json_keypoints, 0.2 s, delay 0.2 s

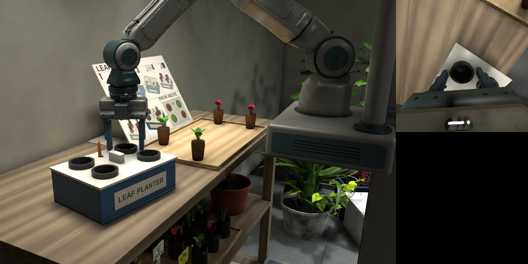R 481 401 100, 0 0 -100, -90 -44 0, 69. Base. Camera -67 1150 404, 40 -87 -28, -91 -42 1
{"arm": {"points": [481.2, 400.8, 220.2, 521.2, 420.0, 100.0, 440.8, 381.1, 100.3]}, "base": [0.0, 0.0, 0.000]}

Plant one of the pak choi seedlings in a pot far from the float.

{"arm": {"points": [465.5, 367.1, 265.7, 503.1, 379.1, 145.7, 427.7, 354.6, 145.8]}}
